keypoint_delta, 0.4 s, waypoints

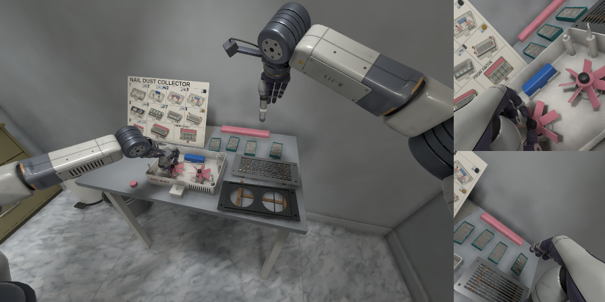R 111 239 480, 0 100 0, 23 0 97, 96, tips 15 -12 123, 21 106 124, 4 106 125, -13 107 122, -28 104 102. L -218 497 487, 0 100 0, -36 0 -93, 12, tips 17 -28 106, 17 -66 108, 7 -43 73, -10 -41 63, -22 -40 58. Base. Head 13 40. Camera 540, 0 65 76, 100 0 0

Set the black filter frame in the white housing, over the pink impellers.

R500500500 L500495500502500504498500496t500500500i500500500m500500501r500501502l500500501 B499500500
